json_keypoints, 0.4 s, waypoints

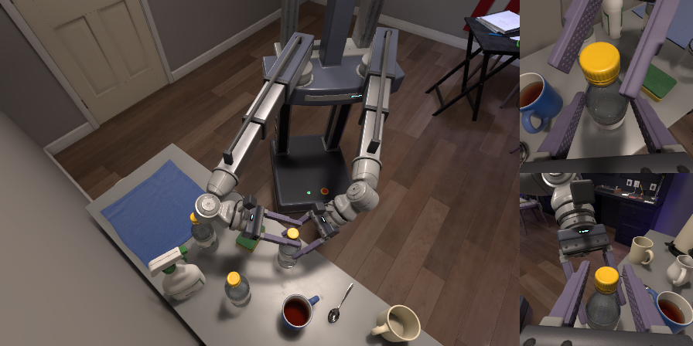R 764 -287 214, 22 92 -32, 97 -23 0, 46. L 763 -294 137, 21 -73 -65, -96 -27 0, 60. Camera 1027 -389 868, -58 3 -81, 8 100 -2
{"right": {"points": [737.8, -397.6, 252.3, 732.4, -279.5, 213.6, 796.2, -294.8, 213.7]}, "left": {"points": [738.3, -206.2, 214.4, 724.8, -305.2, 136.7, 802.2, -283.1, 136.7]}}

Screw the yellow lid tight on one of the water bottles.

{"right": {"points": [737.8, -397.7, 251.7, 741.4, -281.6, 213.1, 787.7, -292.8, 213.2]}, "left": {"points": [738.4, -206.4, 214.9, 728.9, -304.1, 137.1, 798.2, -284.4, 137.1]}}
